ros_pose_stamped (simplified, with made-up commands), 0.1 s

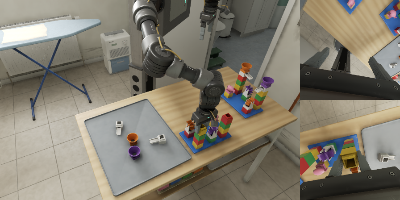R 514 -446 149, 0 0 -100, -52 -85 0, 37. L 316 -11 412, 0 0 -100, 0 -100 0, 110. Base. Camera 656 -1144 953, -39 62 -68, 85 53 1
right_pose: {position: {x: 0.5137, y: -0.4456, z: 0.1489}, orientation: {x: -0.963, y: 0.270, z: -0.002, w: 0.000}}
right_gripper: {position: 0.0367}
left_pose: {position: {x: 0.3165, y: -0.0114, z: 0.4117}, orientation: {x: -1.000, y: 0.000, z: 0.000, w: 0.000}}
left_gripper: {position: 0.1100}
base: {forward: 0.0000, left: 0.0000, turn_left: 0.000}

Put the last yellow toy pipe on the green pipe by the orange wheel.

right_pose: {position: {x: 0.5135, y: -0.4454, z: 0.1399}, orientation: {x: -0.963, y: 0.270, z: -0.001, w: -0.001}}
right_gripper: {position: 0.0268}
left_pose: {position: {x: 0.3168, y: -0.0116, z: 0.4115}, orientation: {x: -1.000, y: 0.000, z: 0.000, w: 0.000}}
